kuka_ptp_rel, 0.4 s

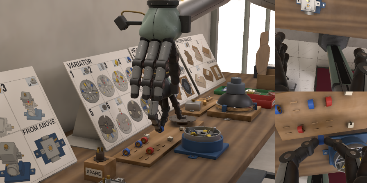R joints 113 17 -124 90 -67 20 -105, 569 -125 950, 0 -6 -100, -8 -100 6, 8, tips 0 -13 145, 23 89 139, 0 12 146, -23 89 139. L joints -22 137 46 125 -72 41 -111, 414 255 1152, 0 0 -100, 0 -100 0, 126, tips 0 76 145, 23 -74 147, 0 -74 147, -23 -74 147. Torso joints 732. Base. Camera 110 1018 1309, 41 -89 -21, -91 -42 0

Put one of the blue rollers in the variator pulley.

R: PTP_REL {A1 2.74, A2 10.33, A3 2.31, A4 11.17, A5 -3.80, A6 -2.17, A7 15.10}
R: GRIP(0.0)
R: SET_index({index_x 0.0, index_y -4.7, index_z 3.0})
R: SET_ring({ring_x 0.0, ring_y -4.7, ring_z 3.0})
L: PTP_REL {A1 -0.06, A2 -0.02, A3 -0.09, A4 -0.11, A5 -0.01, A6 -0.04, A7 -0.15}
